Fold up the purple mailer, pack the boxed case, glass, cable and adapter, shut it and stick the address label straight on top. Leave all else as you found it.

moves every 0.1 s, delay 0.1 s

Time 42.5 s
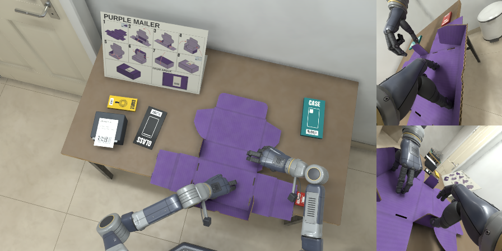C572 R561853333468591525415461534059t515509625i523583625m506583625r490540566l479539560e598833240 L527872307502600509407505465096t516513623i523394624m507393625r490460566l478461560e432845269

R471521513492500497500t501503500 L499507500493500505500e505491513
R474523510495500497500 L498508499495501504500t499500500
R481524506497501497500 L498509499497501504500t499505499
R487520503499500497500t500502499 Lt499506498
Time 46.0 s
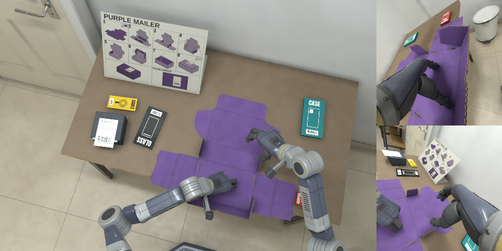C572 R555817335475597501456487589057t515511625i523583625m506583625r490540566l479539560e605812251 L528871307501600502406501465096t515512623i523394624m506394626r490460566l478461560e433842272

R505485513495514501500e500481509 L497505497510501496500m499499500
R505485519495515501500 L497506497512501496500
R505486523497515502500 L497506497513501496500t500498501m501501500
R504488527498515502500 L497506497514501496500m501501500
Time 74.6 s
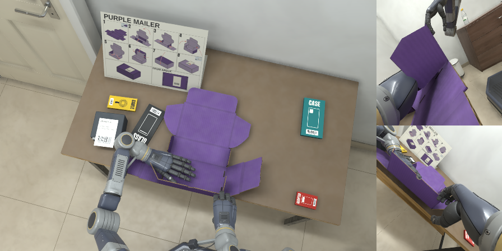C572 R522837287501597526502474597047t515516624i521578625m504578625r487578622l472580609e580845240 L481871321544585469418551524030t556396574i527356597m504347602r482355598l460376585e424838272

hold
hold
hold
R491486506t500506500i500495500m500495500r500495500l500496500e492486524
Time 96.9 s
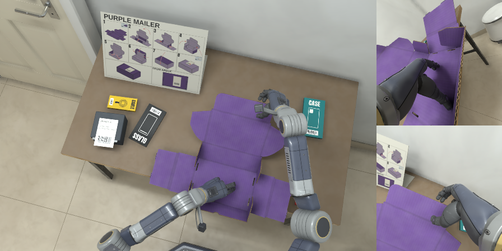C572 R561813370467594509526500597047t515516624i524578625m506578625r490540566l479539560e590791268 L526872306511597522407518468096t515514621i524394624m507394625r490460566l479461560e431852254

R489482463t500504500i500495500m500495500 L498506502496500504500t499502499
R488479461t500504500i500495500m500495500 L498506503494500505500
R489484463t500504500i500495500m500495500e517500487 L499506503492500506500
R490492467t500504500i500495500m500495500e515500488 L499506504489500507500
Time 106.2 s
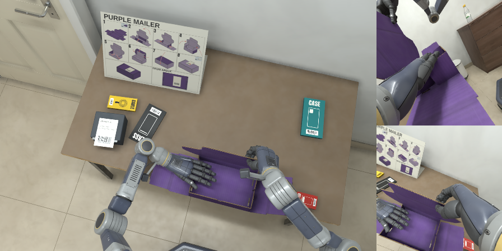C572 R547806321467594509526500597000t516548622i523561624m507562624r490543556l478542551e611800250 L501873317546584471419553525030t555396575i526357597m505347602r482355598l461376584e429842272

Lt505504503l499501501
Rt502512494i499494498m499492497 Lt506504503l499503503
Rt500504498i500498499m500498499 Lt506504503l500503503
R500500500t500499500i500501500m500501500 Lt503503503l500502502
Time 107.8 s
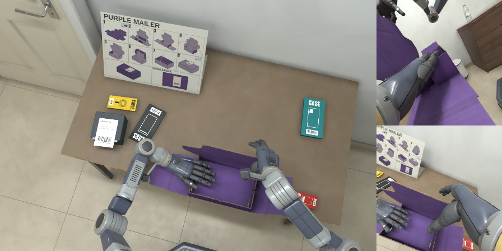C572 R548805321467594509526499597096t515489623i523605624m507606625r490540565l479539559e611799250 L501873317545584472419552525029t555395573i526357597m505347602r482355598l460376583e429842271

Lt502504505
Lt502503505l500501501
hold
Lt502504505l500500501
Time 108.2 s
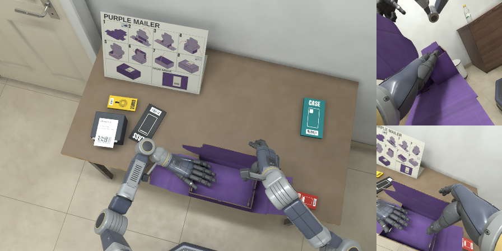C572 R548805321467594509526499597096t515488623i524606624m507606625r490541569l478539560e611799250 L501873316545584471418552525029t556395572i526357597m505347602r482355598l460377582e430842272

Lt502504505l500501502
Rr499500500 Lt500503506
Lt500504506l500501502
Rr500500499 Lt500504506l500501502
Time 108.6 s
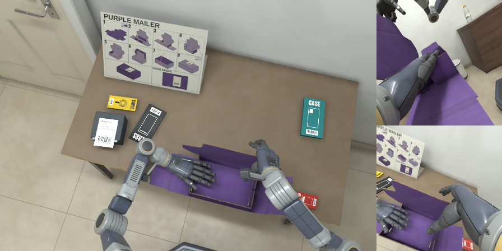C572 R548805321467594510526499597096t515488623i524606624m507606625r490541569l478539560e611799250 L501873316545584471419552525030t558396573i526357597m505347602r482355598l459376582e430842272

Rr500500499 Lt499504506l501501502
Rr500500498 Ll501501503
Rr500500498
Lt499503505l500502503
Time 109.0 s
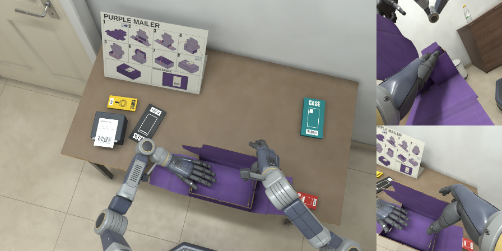C572 R548805321467594509526499597096t515488623i524606624m507606625r490541567l478539560e611799250 L501873316545584471419552525030t555396575i526357597m505347602r482355598l460376583e430842272

Rr501500499 Lt501503504
R498502500 Ll500503503
Lt501503503l499502502
hold
Lt503503504
Rr500499501 Lt504503504
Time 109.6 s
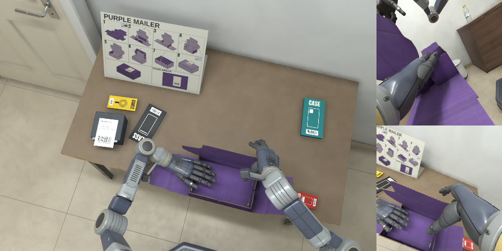C572 R548805321467594509526500597096t515488623i524606624m507606625r491540565l478539560e611799250 L501873317545584471419552525029t552396575i526357597m505347602r482355598l460377585e429842272

Lt505503504
Rr499500501
Rr499500501 Lt503503504l500501501
Lt503504504
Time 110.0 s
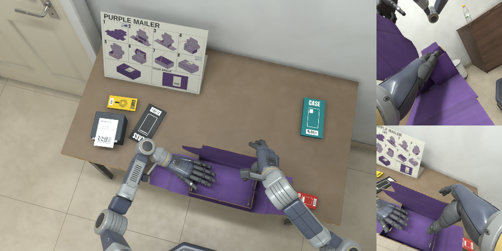C572 R548805320467594509526500597096t515488623i524606624m507606625r490540566l478539560e611800250 L501873316545584471419552525030t556396574i526357597m505347602r482355598l460377585e429842272

hold
Rr500500501 Lt503504504
Lt502504504
Lt502504504
Rr500501502 Lt501503505
hold
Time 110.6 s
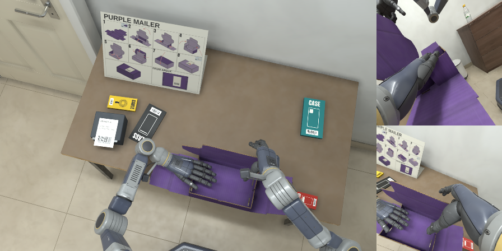C572 R548805321467594509526500597096t515488623i524606624m507606625r490540566l478539560e611800250 L501873317545584471419552525030t555396574i526357597m505347602r482355598l460377585e430842272

Ll499501501
Lt502504505
Lt503504505
Lt503505505
Rr500501500
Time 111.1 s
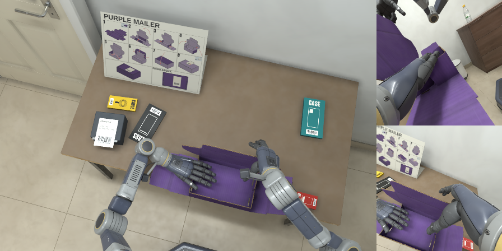C572 R548805320467594509526499597096t515488623i524606624m507606625r490540567l478539560e611799250 L501873316545584471419552525030t556396574i526357597m505347602r482355598l460377585e429842272

Rr500500499 Lt504504504l500501501
Lt501503505
R499502503r500499500
R503502516
R506503528 Lt501504505
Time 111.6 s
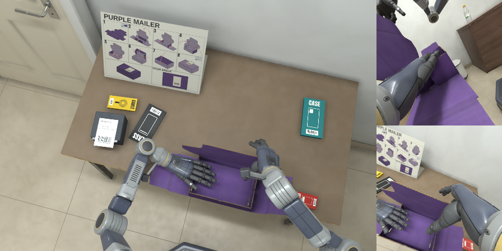C572 R548805322467594509526500597096t515488623i524606624m507606625r490540566l478539560e611799250 L501873316545584471419552525030t557396574i526357597m505347602r482355598l460378585e429842272

R508503533r500500501 Ll501501501
R508504534e492494510 Lt501504505
R508505534
R508506533 Lt501504504l500502502
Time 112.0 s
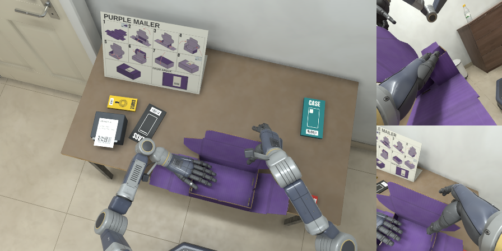C572 R552806337467594508526500597096t515488623i524606624m507606625r490540566l478539560e607798254 L502873317545584471419552525030t556397575i526357597m505347602r482355598l460378585e429842272

R509507532 Lt501503504
R508502528
R504481514 Ll500501502
R503464497501499499500e500477503 Lt502503504
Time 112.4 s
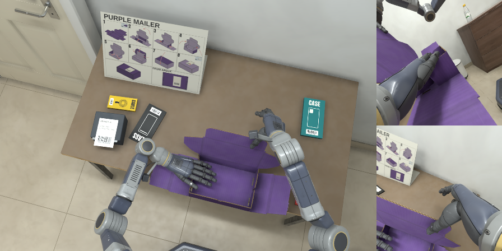C572 R555807349467594508525501597096t515487623i524606624m507606625r490540566l478539560e602796259 L502873317545584472419552525030t555397575i526357597m505347602r482355598l460378585e429842271

R512472481502494496500
R521488469503490494500 Ll500501502
R527500463503487494500 Lt501503504
R530505461503485493500
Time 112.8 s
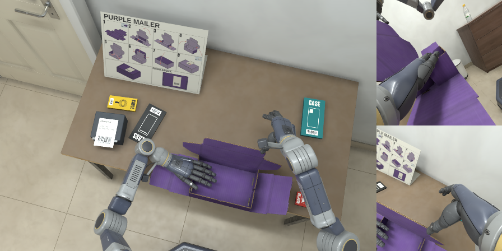C572 R562797340472596509515496599096t515487623i524606624m507606625r490540566l478539560e607791255 L501873316545585472419552526030t555396575i526357597m505347602r482355598l460377585e429842271

R530507459503485492500e525516464 Ll500501501
R529506459504485492500e523517461 Lt502503503l500501502
R529506459503485493500e518518463 Ll499501501
R530506459503485493500e515517462 Lt501502503l499501501
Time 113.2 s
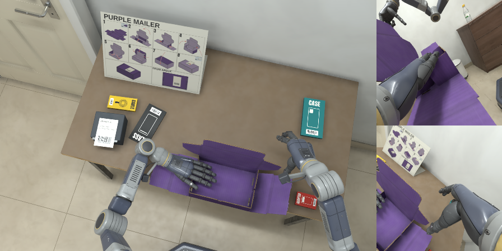C572 R574800324481598509494490599096t515487623i524606624m507606625r490540566l478539560e618799240 L501873316546584472419552526030t554396575i526357597m505347602r482355598l461376584e429842271

R530507459503485492500 Lt502502503l499502503
R529508460503485493500
R526512461503485494500 Lt503503503l498502501
R524517463504486496500 Lt503503503l498501500
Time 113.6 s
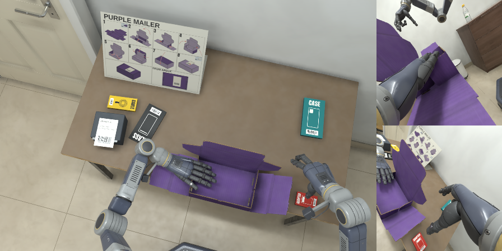C572 R590803304490599512468485594096t515487623i524606624m507606625r490540566l478539560e624807223 L501873316546585472419552526029t555396574i526357597m505347602r482355598l461377585e429842271

R520525466505487499500 Ll498501500
R517532469505487501500e487537465 Lt503504504l499502501
R514538471505488503500e481538467 Ll500502502
R512541473506488504500e475539471 Ll500501501
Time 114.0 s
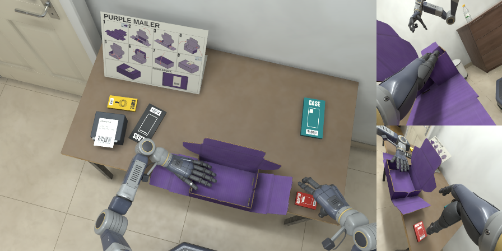C572 R599816290488598518450478584096t515487623i524606624m507606625r490540566l478539560e621822207 L501873316545584471419552525029t556396573i526357597m505347602r482355598l459378585e429842271

R512542473506488505500e472536475 Ll500499500
R512543473506488505500e472530479 Lt501503505
R511543473506488504500
R510543475506489504500 Lt502503504l500503503
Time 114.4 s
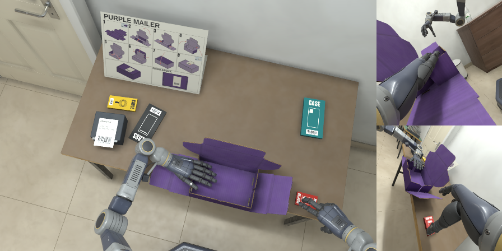C572 R604835278476594525438466570096t515487623i524606624m507606625r490540566l478539560e608838195 L502873316545584471419552525030t556396574i526357597m505347602r482355598l459376583e430842272

R506545481506491505500 Lt501504505l501503504
R501547487506492506500 Lt502504505
R497549492506494506500e479514497 Lt502504505l501502503
R495545495505496505500e482511498 Ll500502502
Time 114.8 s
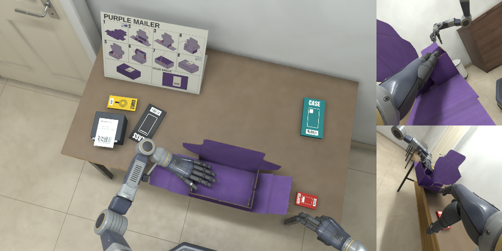C572 R606855270464588530433453558096t515487623i524606624m507606625r490540566l478539560e597847191 L501873316545584472419552526030t556396575i526357597m505347602r482355598l461377585e430842272

R496526497503498503500e490506500
R498508499 Ll499501501
Lt501503504
hold
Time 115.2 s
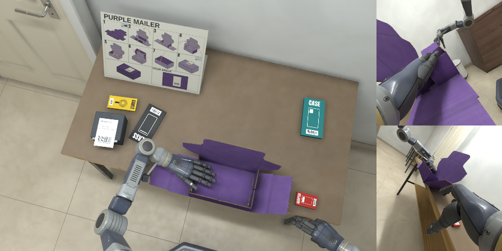C572 R605865269460585533434448554096t515487623i524606624m507606625r490540566l478539560e592850190 L501873316545584471419552525030t556397575i526357597m505347602r482355598l461378586e429842272

Ll499501501
hold
R500499501 Lt501503504
R500498501
R500499500
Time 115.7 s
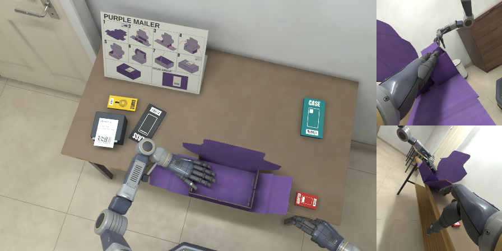C572 R605865269460586533434448554096t515487623i524606624m507606625r490540566l478539560e592850191 L501873316545584472419552526030t556396575i526357597m505347602r482355598l460377585e429842272

Lt502503504
hold
Ll500501501
R493499504499496499500 L500511497
R482499511498489498500 L500512496499500502500t502504505
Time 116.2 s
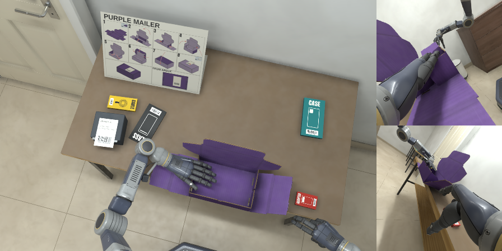C572 R605865269460586533434448554096t515487623i524606624m507606625r490540566l478539560e592850191 L501873316545584471419552526030t556396574i526357597m505347602r482355598l460378585e429842272

R477492515497485496500 L500512496498500502500
R478482516496486494500
R479475517496487492500 Lt501504505
R479474519496487491500
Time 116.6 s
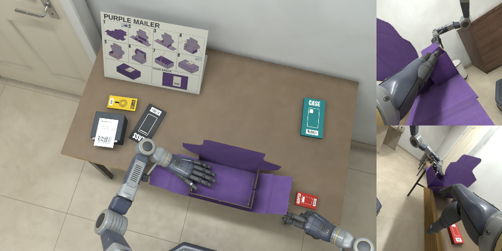C572 R596861275460589521421455542096t515487623i524606624m507606625r490540566l478539560e598847196 L501873316545584470419553525030t556396574i526357597m505347602r482355598l461377585e430842272

R478476522497487491500e525479526
R477479523497487492500e522478529 Lt502504505
R474481521497491491500e515481528 Lt501504505
R470484520498496490500e509485525
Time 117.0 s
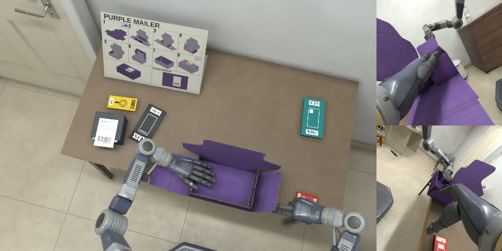C572 R587850283470595509409469527096t515487623i524606624m507606625r490540566l478539560e609838208 L502873316545584470419553525030t555396575i526357597m505347602r482355598l461377585e430842272

R467486518498499492500 Ll499502502
R466487516498500494500 Lt504504504
R475491511 Ll499502503
R489497505500500499500 Lt505504504l499502503
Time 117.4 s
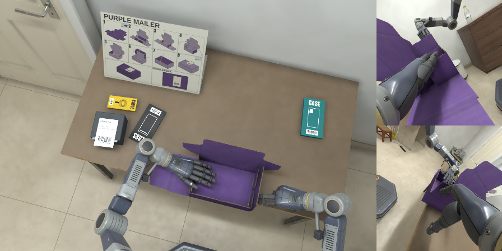C572 R574844291482598504405482524096t515487623i524606624m507606626r490540566l478539560e611832219 L501873316545584470419553525030t554396575i526357597m505347602r482355598l460377585e430842272

Ll499502503
Rm499501499 Lt501503504l498502502
Rm499502499 Lt501503503l499502503
Ll499503503
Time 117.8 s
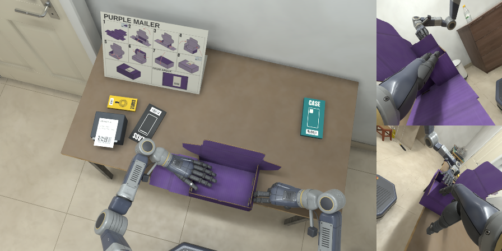C572 R571843292483598504404483524096t515487623i524605624m506606625r490540566l478539560e611832221 L501873316545584471419553525030t554396575i526357597m505347602r482355598l460377585e430842272

Lt502503503
hold
Lt503503503
Lt502502503
Rm500502500 Lt501502503l499501501
Lt500502504
Rm501500500
Rr500500501 Lt500502504
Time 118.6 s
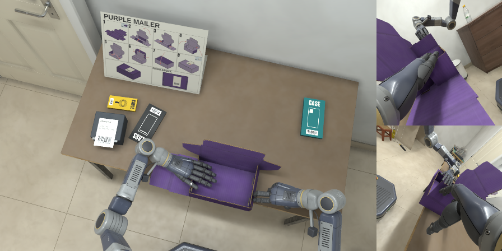C572 R571843292483598504404483524096t515487623i524606624m506607625r490540566l478539560e611832221 L501873316545584471419553525029t553395574i526357597m505347602r482355598l460377585e430842271

Ri499500500m499500500r500499515l501497507 Lt501503503
Ri498500500r498512540l501501528
Rm498500500r497547553l497527546 Ll499502502
Rr497562539l492557538 Lt500502504
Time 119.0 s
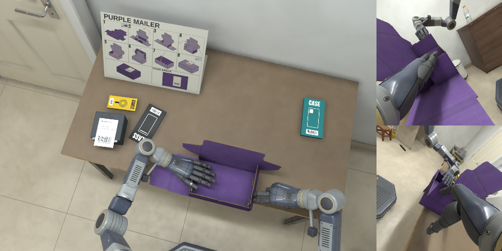C572 R571843292483598504404483524096t515487623i522606624m505606625r489543595l480536578e611832221 L501873316546584471419553525029t552395574i526357597m505347602r482355598l460377585e430842271

Ri499500500r499554514l493558516 Lt501503504
Rm499501500r501523500l496540496 Lt500502505
Rr501511498l500515494 Lt499502505l500502503
R498501501t500510501i500496501m500495500r500497499l501488503 Lt499502505
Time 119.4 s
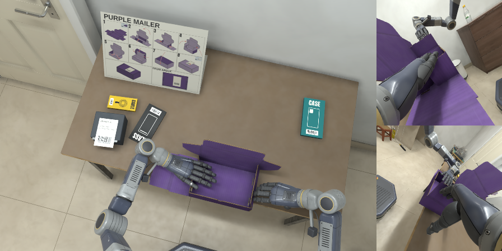C572 R571843292483598504404483524096t515488623i521606624m504606625r488602622l472599605e611832221 L501873316545584471419553525028t553395574i526357597m505347602r482355598l459377585e430842271

R493503503501500502500t500517501i500488501m500488500r500490499l500495503 Lt500503503
R489505506501500504500i500487501m500488500l500493504 Ll500501502
R488506507501500505500t500513500i500489500m500488500r500488500l500493501 Ll500501501
R488506506501500505500i500489500m500488500r500488500 Lt503504505
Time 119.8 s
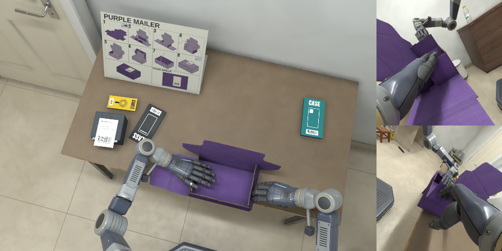C572 R568845294479598505405478523074t515504624i521593626m504593625r488594621l472593608e610833221 L501873316546584471419553525028t551395574i526357597m505347602r482355598l460376584e430842271

R488506505502500505500i500500499m499500500r500495500l500499500 Lt506504504
R488507505502500505500t500509500i500498500m499500500r500496500l500501500
R489508505501500504500t501515499i500496500m500499500r500498500l500499500 Lt502503503l499502503
R489508506501500504500t501519498i500493500m500496500 Lt501502502l498502501
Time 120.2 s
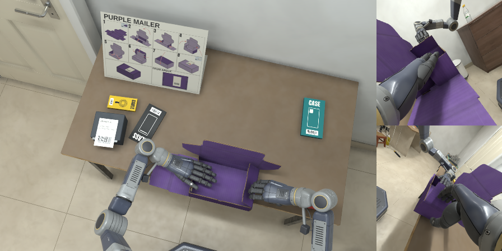C572 R563847296471595507407470523058t515513624i521585625m504587625r488585621l472587609e606837221 L502873316546584472419553526030t553396576i526357597m505347602r482355598l461377585e429842271

R490509506501500504500i499493499m500494499e496505499 Lt500502502
R491510505501501504500t499489501i500501500m500498500
R492510505501501504500
R493509505501500503500i500506501m500501501 Lt503503504
